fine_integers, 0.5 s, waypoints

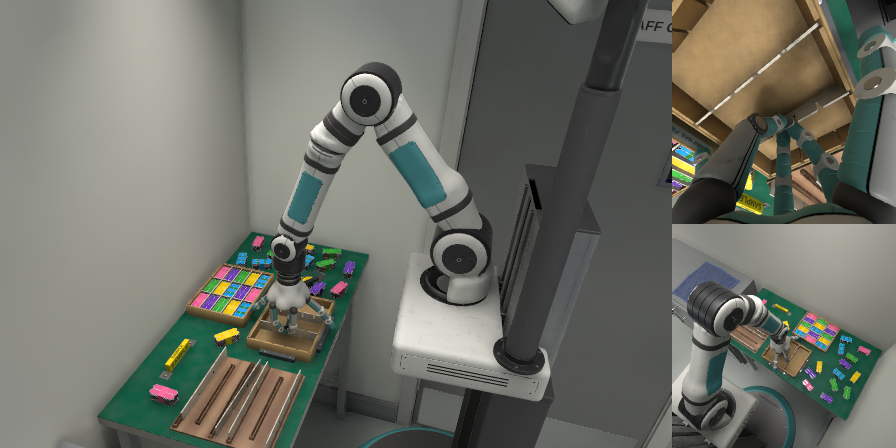R 442 -23 26, 1 2 -100, 6 100 2, 3, tips 0 -8 147, 105 -34 135, 7 8 148, -7 8 148, -106 -34 135. Base. Camera 144 918 917, 17 -84 -51, -97 -22 4
44246,-2254,2614,866,31344,367,268,0,-762,14653,10509,-3406,13484,657,781,14753,-657,781,14754,-10621,-3428,13521,0,0,0

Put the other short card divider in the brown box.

44266,-2255,2654,862,31328,359,503,0,-872,14646,10515,-3415,13475,662,884,14745,-662,884,14745,-10724,-3431,13469,-7,27,-1
